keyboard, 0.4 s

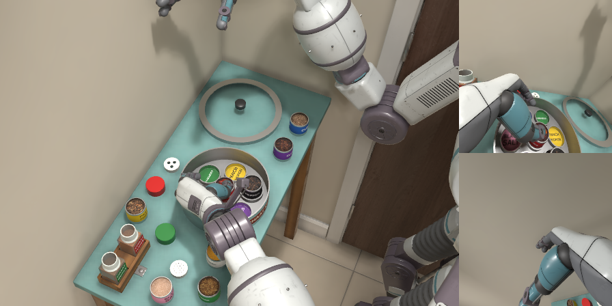R -73 780 901, -52 9 -85, -84 11 53, 119, tips 21 -14 152, 30 130 154, 6 130 155. L -45 1154 743, 27 64 72, 95 -4 -32, 34, tips 21 -21 153, 22 -95 155, 9 -54 93. Camera 1248, 0 81 58, 100 0 0

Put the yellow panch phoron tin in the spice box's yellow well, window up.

L> a53 r8 s19 k10 q12
